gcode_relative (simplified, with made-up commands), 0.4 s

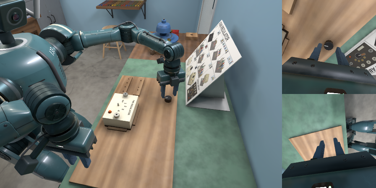R 351 -247 142, 0 0 -100, -100 2 0, 30. L 558 167 50, -1 -1 -100, 89 45 -1, 47. Base. Camera 560 -424 548, -17 74 -65, 98 20 -3

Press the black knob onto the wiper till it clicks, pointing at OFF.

T2 G91 G1 X-1.1 Y-0.8 Z-11.2
